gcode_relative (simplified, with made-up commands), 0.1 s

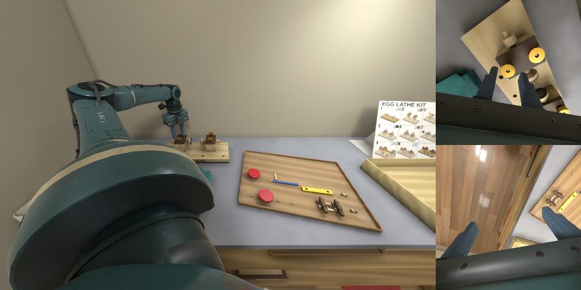R 479 -95 334, 0 0 -100, 0 100 0, 110. L 252 708 128, 0 0 -100, 97 23 0, 36. Base. Head 57 34. Camera 77 75 498, 45 69 -57, 84 -54 0

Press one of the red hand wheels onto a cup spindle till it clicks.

T2 G91 G1 X9.1 Y-19.3 Z5.5 A1.2 B-0.1 C-1.0 S36.2
